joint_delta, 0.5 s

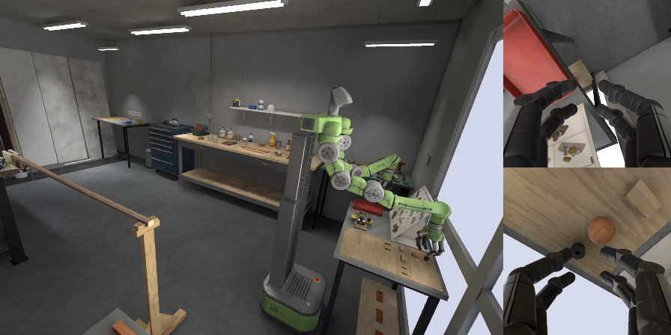R joints -8 32 35 25 152 104 26, 664 -94 51, 8 9 -99, -64 77 1, 33, tips 18 -25 146, 18 24 146, -18 25 147, -18 -25 146. L joints 38 0 60 56 111 159 -50, 442 475 134, 0 0 -100, 54 84 0, 26, tips 18 21 146, 18 -21 147, -18 -21 147, -18 21 147. Torso joints 804. Base. Camera 278 -1432 766, -44 84 -32, 87 49 8

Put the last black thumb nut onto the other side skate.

R505554449476520454509500i500500500m500499500r500500500 L500500503497498502498499t500500500i500500500m500500500r500500500 B500500500
